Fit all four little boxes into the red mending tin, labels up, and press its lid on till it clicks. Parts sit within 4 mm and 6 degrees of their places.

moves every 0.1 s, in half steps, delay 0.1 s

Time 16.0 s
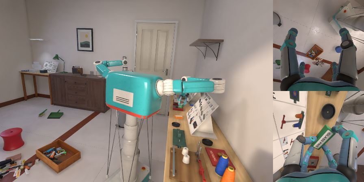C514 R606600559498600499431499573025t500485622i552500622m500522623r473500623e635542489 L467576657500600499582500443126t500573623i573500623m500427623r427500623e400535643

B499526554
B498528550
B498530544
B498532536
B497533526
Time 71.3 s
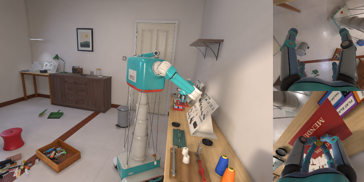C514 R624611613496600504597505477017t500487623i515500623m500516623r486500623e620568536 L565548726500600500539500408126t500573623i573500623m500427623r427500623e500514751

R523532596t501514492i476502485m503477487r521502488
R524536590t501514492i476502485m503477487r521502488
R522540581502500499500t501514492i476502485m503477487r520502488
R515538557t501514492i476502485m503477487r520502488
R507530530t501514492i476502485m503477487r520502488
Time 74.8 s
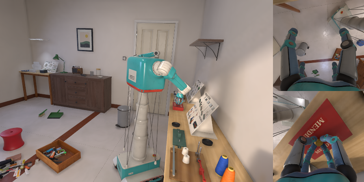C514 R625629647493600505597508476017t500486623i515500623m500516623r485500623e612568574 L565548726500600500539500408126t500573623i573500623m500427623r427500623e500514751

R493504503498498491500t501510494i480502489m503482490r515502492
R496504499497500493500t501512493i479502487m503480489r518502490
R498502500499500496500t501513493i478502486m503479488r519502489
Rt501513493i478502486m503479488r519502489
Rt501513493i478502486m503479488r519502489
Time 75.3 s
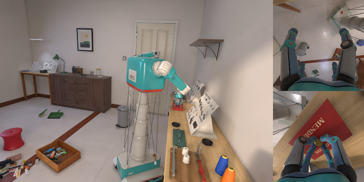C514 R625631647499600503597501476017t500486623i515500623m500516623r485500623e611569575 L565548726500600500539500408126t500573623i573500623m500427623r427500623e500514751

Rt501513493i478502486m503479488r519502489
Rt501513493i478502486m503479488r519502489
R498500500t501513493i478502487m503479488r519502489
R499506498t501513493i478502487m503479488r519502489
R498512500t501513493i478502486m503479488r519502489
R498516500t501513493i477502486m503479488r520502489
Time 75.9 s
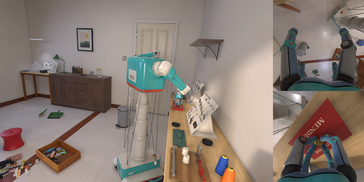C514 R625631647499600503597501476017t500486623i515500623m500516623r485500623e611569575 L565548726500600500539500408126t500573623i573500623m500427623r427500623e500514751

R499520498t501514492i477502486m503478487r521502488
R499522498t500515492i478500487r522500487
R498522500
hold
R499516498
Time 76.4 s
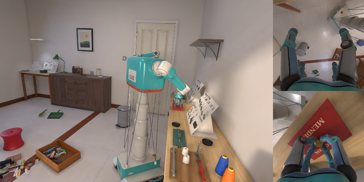C514 R625632647500600504597501476017t500487622i514500622m500517622r485500622e611569575 L564547726500600500539500408126t500573623i573500623m500427623r427500623e500514751

R499506498
R499496498
R498490500
R498486500
hold
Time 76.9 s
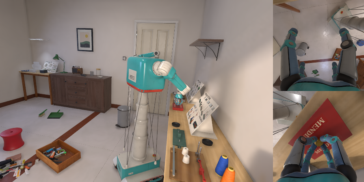C514 R625631647499600503597502476017t500487623i515500623m500517622r485500622e611570575 L565548726499600500539500408126t500573623i573500623m500427623r427500623e500514751

hold
hold
hold
hold
R498498500t500508496i488500494m500488495r511500495
R498502500t500500499i499500500m500499500r501500500
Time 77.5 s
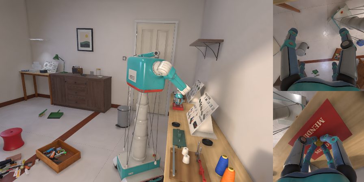C514 R625630647499600503597502476017t500487623i515500623m500517622r485500622e611569574 L565548726500600500539500408126t500573623i573500623m500427623r427500623e500514751

Rt500498500i501500500m500501500r499500500
R498492500t500497500i502500500m500502500r498500500
R498472500t500497500i503500499m500503499r497500499
R498448500t500492500i508500499m500508499r492500499
R493420496t500484500i516500500m500516500r484500500
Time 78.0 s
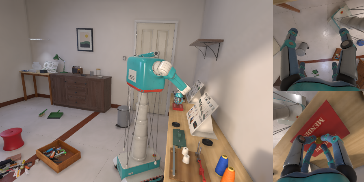C514 R625629647499600503597501476023t500483623i517500623m500519623r483500623e612569574 L565548726500600500539500408126t500573623i573500623m500427623r427500623e500514751

R479402493t500480500i520500500m500520501r480500501
R457404484m500514501
R436420477e512494482
R442442478t500497500e514488485
R459460484r498500500e516482492
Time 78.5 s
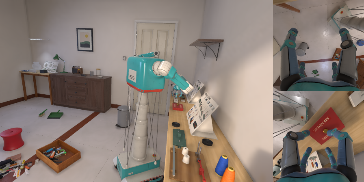C514 R616606644500600504597501476063t500462623i538500623m500538623r463500623e616565570 L565548726499600500539500408126t500573623i573500623m500427623r427500623e500514751

R480480491e509488496
R492494498e502496499
hold
R498498500
hold
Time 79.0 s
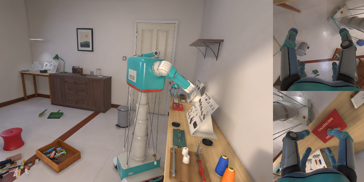C514 R611601641500600503597501476065t500461623i539500623m500539623r461500623e618563569 L565548726500600500539500408126t500573623i573500623m500427623r427500623e500514751

hold
hold
hold
hold
hold
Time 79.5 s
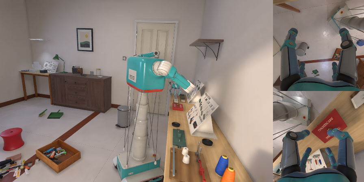C514 R611601641500600503597501476065t500461623i539500623m500539623r461500623e618563569 L565548726500600500539500408126t500573623i573500623m500427623r427500623e500514751

hold
hold
hold
hold
hold
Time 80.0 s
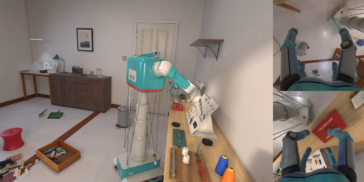C514 R611601641500600503597501476065t500461623i539500623m500539623r461500623e618563569 L565548726500600500539500408126t500573623i573500623m500427623r427500623e500514751

done
